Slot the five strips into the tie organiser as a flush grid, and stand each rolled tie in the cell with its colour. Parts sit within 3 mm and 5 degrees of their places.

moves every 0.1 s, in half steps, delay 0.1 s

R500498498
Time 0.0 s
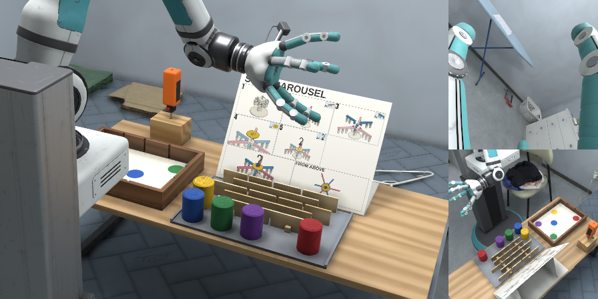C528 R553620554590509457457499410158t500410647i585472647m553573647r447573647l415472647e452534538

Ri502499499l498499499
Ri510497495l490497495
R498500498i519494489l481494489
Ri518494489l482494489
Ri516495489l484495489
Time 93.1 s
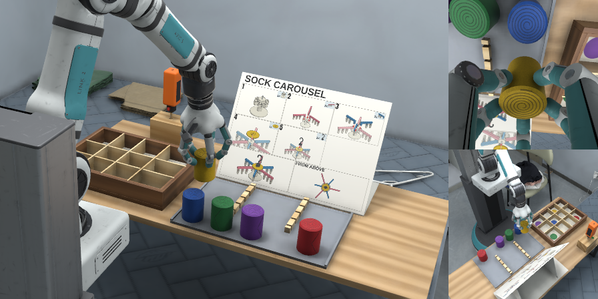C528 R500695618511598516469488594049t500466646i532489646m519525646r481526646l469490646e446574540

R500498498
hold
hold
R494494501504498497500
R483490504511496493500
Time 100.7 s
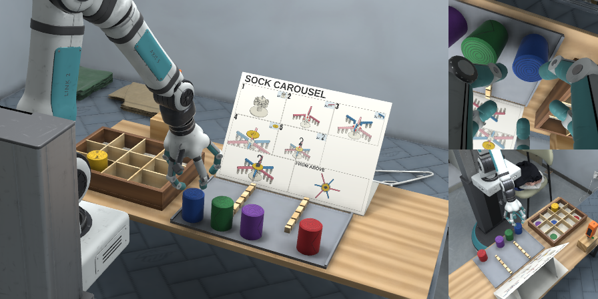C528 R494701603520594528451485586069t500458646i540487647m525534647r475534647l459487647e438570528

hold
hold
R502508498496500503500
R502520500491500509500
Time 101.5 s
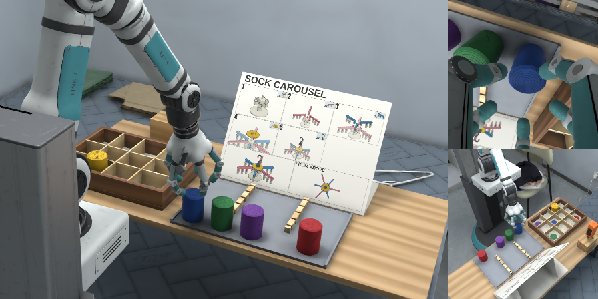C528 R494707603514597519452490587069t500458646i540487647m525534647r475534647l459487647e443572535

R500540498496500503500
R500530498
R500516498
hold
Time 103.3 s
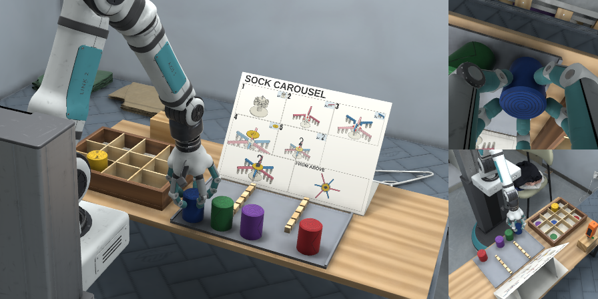C528 R494716603511598515453492588052t500467647i533489647m520527647r480528647l468490647e449575542

Rt500508496i486505494m491488494r509487494l514504495
R500492498i487505495r508489495l513504495
R500478498m492489495
R500462498
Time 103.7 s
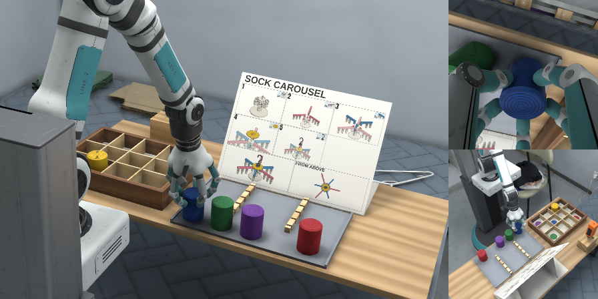C528 R494715603511598515453492588049t500467646i531489646m519526646r481526646l469490646e449575542

R500450498
R500440498
R500432498
R500436498
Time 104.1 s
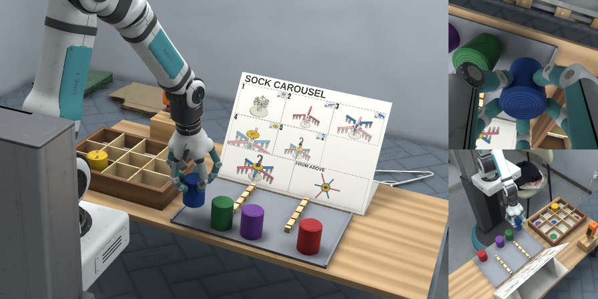C528 R494704602511598515453492588049t500467646i531489646m519526646r481526646l469490646e444572535

R500446498
R500464500
R500484500
hold
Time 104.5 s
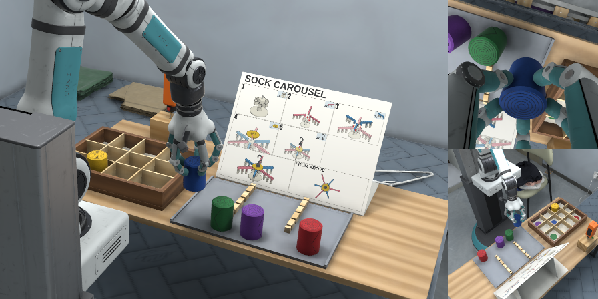C528 R494694603511598515453492588049t500467646i531489646m519526646r481526646l469490646e439570529

hold
hold
hold
R493494505507498495500
R486488514513494492500
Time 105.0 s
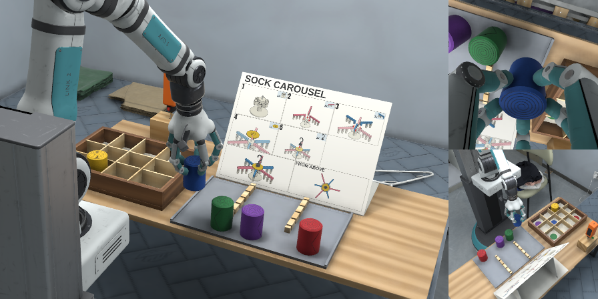C528 R494694603511598516452492588049t500467646i531489646m519526646r481526646l469490646e438570528

R472486529515490490500
R458486547520486488500
R446488564522482489500
R436490573519480490500
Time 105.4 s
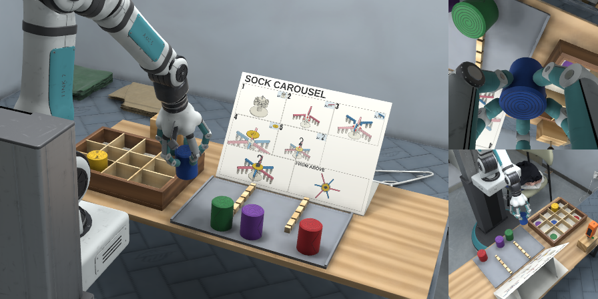C528 R486691612518594530444485581049t500467646i531489646m519526646r481526646l469490646e435570524

R434494576515478494500
R434498578510476497500
R435502581502476500500
R435506581494478503500
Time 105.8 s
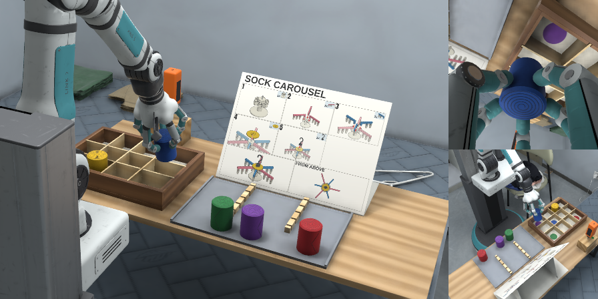C528 R471690629516590541430481569049t500467646i531489646m519526646r481526646l469490646e434570528

R435514581485478504500
R440520577479478505500
R452526564475482505500
R464530548475488505500
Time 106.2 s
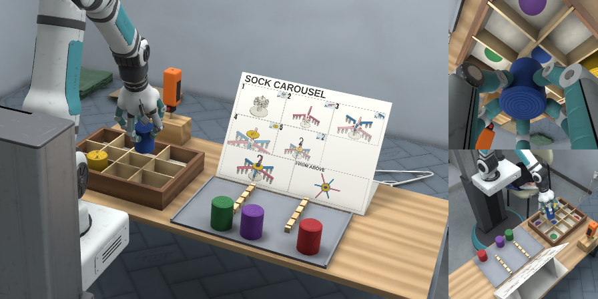C528 R457694647507595530420487559049t500467646i531489646m519526646r481526646l469490646e436574544

R476532529479492503500
R488530513485494504500
R496518503
hold
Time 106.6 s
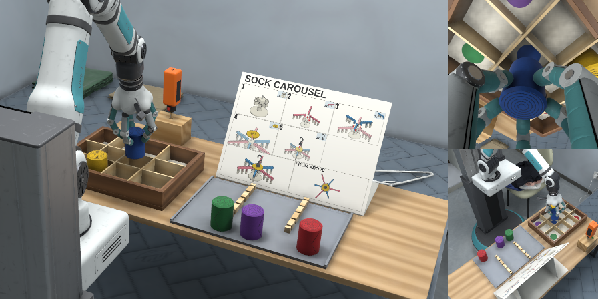C528 R452701652503599516417494556049t500467646i531489646m519526646r481526646l469490646e437580559

hold
hold
R502512498
R502526498
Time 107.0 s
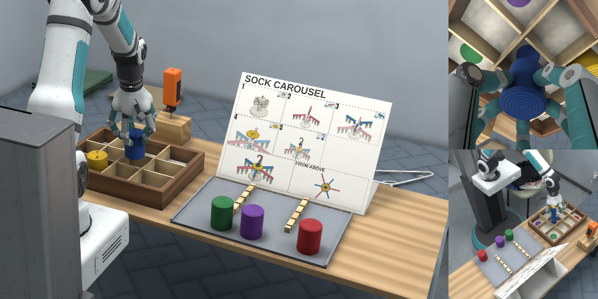C528 R452702653503599517417493556049t500467646i531489646m519526646r481526646l469490646e437581560

R502536498
R500538496
R500536496
R500530496
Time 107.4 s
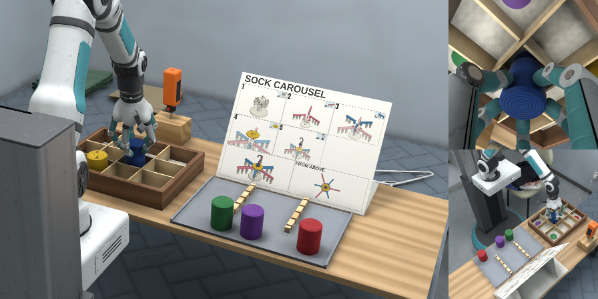C528 R452710652503599517417493556049t500467646i531489646m519526646r481526646l469490646e438583564

R502524498
R500516498m492490496r507490496l512505496
R500508498
hold
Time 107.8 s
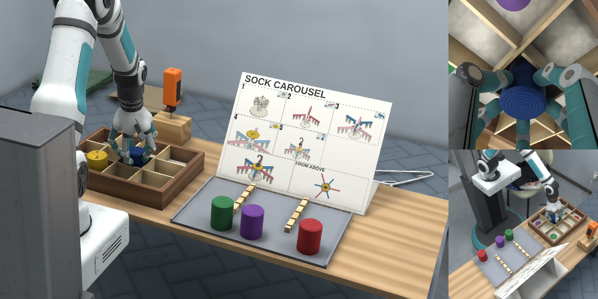C528 R452715653503599517417493556049t500467646i531489646m519526646r481526646l469490646e438585567

hold
Rt500504498i494502498m496495498r504495498l506502498
Rt500499500i500499500m500499500r500499500l501500500
Ri501500500m501500500r500501500l499500500
Ri501500500m500501500r500501500
Rt500499500m500501500r500501500l499500500
Ri501500500m501501500r499501500l499500500
Rt500495500i505498500m503504500r497504500l495498500
Rt500492500i508497500m505507500r495506500l492497500
Ri507498500
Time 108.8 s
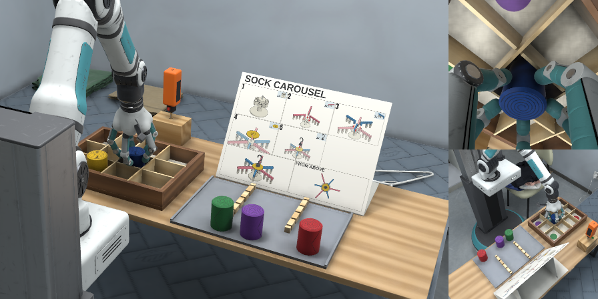C528 R452716652503599517417493556055t500464646i534489647m521529647r479529647l466489647e438585567

Ri506498500l496499500
Ri505499501
hold
R502488498
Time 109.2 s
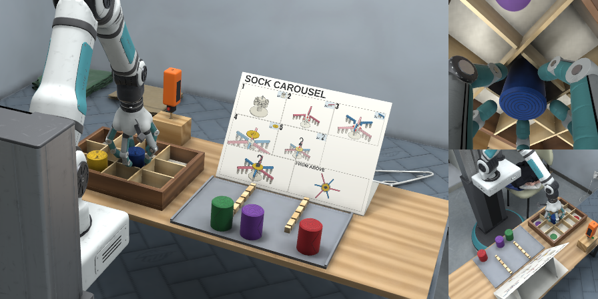C528 R452715652503599517417493556069t500458646i540487646m525535647r475534647l460487647e438585567

R502470498i499500500
R505456493504502499500
R512454483512504498500
R528458467521506495500
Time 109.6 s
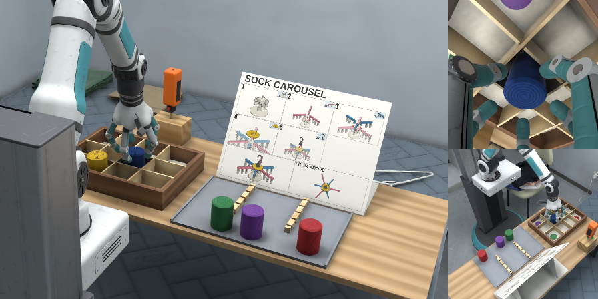C528 R453710652504598518418493556069t500457646i541486647m525535647r475534647l460487647e438583564

R547466449527510493500
R560474437527514493500
R567480430523516493500
R570486428517516494500
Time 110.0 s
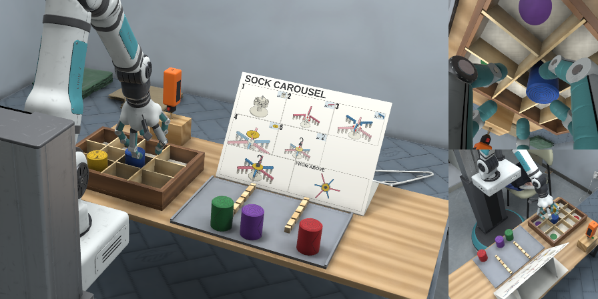C528 R462703643510593535422485560069t500457646i541486647m525535647r475534647l460487647e438575548

R570490428511516495500
R571490428507516495500
R571492428500518496500
R572494426496518498500
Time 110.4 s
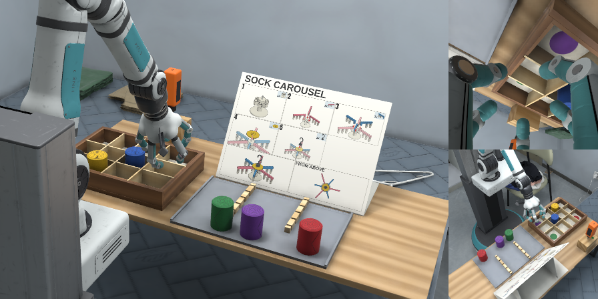C528 R478700628518589543429482568069t500457646i541486647m525535647r475534647l460487647e438572536

R571496428494518499500
R573496429492518499500
R573498429488518500500
R571500432488518502500
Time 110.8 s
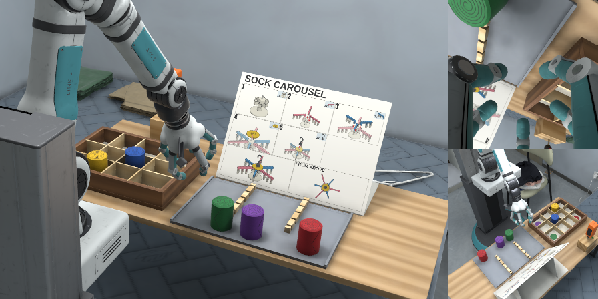C528 R494699612524590537438485577069t500457646i541486647m525535647r475534647l460487647e439570530

R566502438490516503500
R555506446492512503500
R544510457491510505500
R528508471494508503500
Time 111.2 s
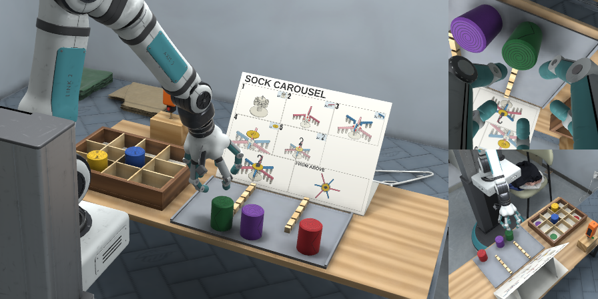C528 R508700598526593527448489585069t500457646i541486647m525535647r475534647l460487647e442571529

R512502487
hold
R500498498500500500500
hold
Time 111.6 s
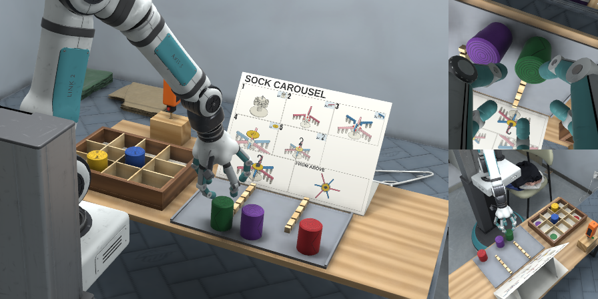C528 R512701595525594524451491587069t500457646i541486647m525535647r475534647l460487647e443571530

hold
R500510500496500503500
R500522500491500509500
R500528502488500513500
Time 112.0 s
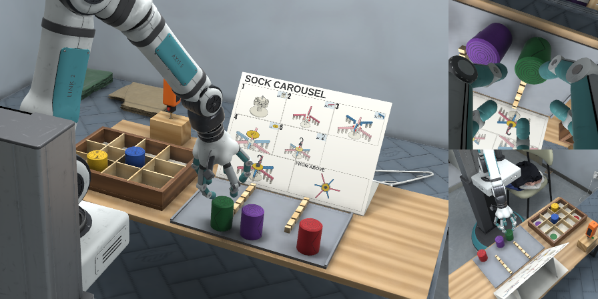C528 R512702595524594522451492587069t500457646i541486647m525535647r475534647l460487647e444571531

R502528502488500513500
R500536500491500511500
R500542498495500507500
R500540498
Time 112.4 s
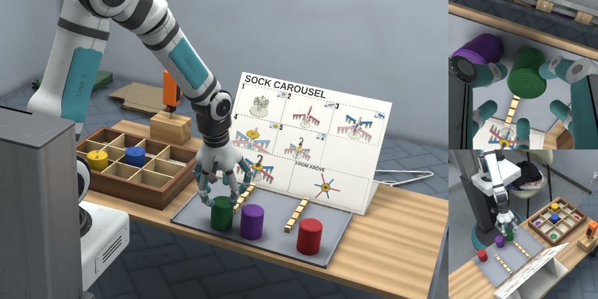C528 R512709595515598514452495588069t500457646i541486647m525535647r475534647l460487647e451574537

R500530498
R498516498500500500500
hold
hold
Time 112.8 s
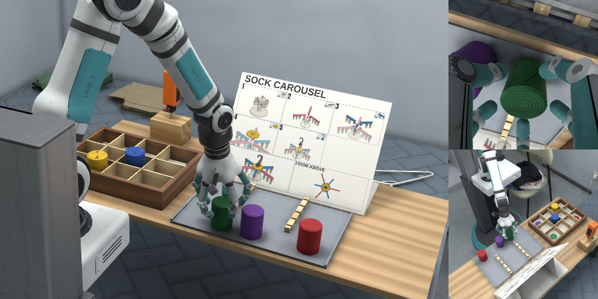C528 R512716595514598513452495588069t500457646i541486647m525535647r475534647l460487647e456577541

hold
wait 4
Rt500503501i496502500m497496500r503497500l504501500
Rt500504501i495502500m496495500r503496500l506501500
Rt500505500i495502500r503496500
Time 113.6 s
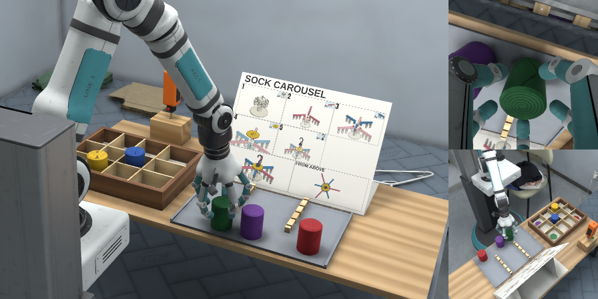C528 R512716595514598513452495588066t500459647i539487647m524533647r476533647l461488647e456577541

Rt500506500i495502500m496495500r503496500l505502500
Rt500506500i495502500m496495500r503496500l505502500
Rt500506500i495502500m496495500r503496500l505502500
Rt500506500i494502500m496495500r503496500l505502500
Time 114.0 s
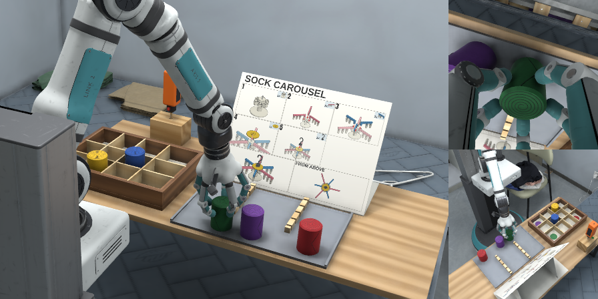C528 R512716595514598513452495588053t500466647i534489647m520528647r479529647l467489647e456577541

Rt500502499i498500499m499498499r501499499l502501499
Rt500505498i494502498m496494497r504495498l507502498
Rt500508496i490503495m493490494r506491495l511503495
Rt500510496i486504494m491487494r508489495l514504494
hold
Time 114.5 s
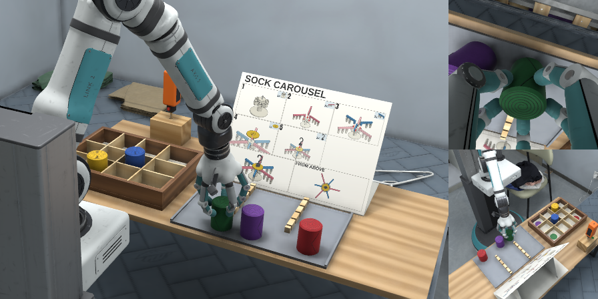C528 R512716595514598513452495588050t500467647i532490647m519527647r480527646l468490647e456577541

R498492498i488504495
R498478498m492488495
R500462498
R500450500
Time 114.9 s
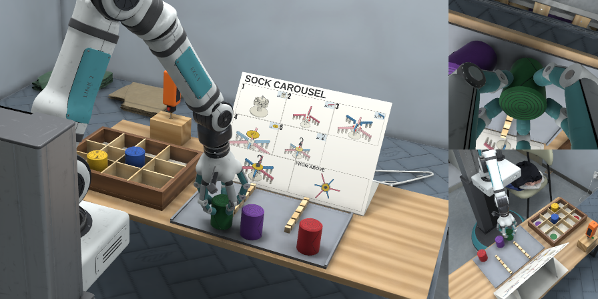C528 R511714595514598513452495588049t500468647i532490646m519527647r481527646l469490646e455576540

R500440498
R500432498
R500436498
R500446500
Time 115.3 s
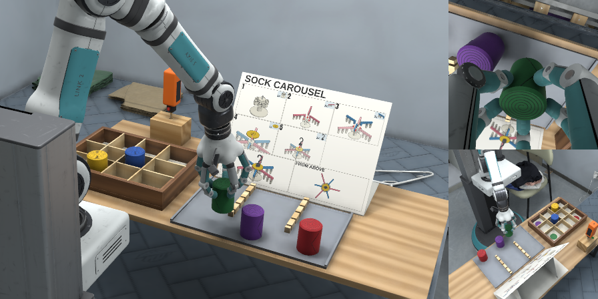C528 R512702595514598513452495588049t500468647i532490646m519527647r481527646l469490646e448573534

R500462500
hold
hold
R500500498
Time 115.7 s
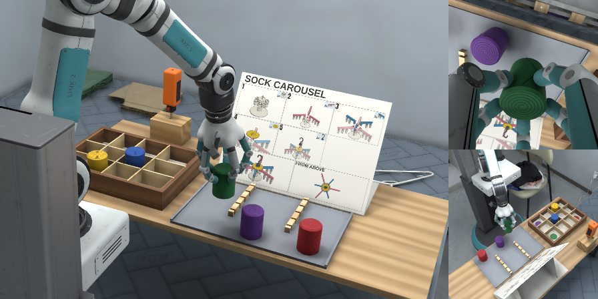C528 R511694595514598513452495588049t500468647i532490646m519527647r481527646l469490646e444571530

hold
R498496502502498498500
R493492511507498493500
R485488526512494487500
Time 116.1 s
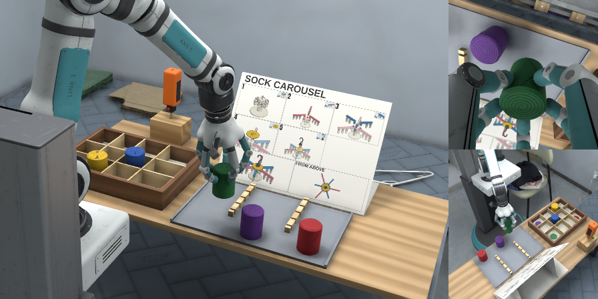C528 R511693596515598515451494587049t500468647i532490646m519527647r481527646l469490646e444571530

R476486543516490486500
R468488562518486484500
R462490580520484484500
R459492588520482488500
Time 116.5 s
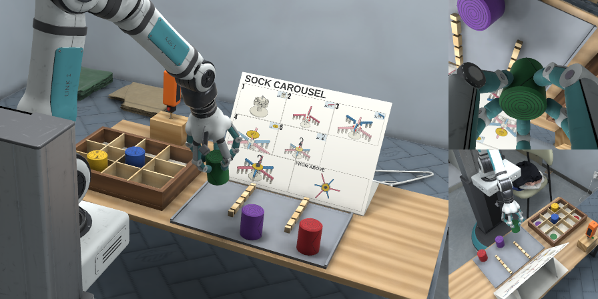C528 R505691608524593528443490582049t500468647i532490646m519527647r481527646l469490646e439570528

R457496589515480492500
R456498591511480495500
R458500592506480497500
R458502592500480500500
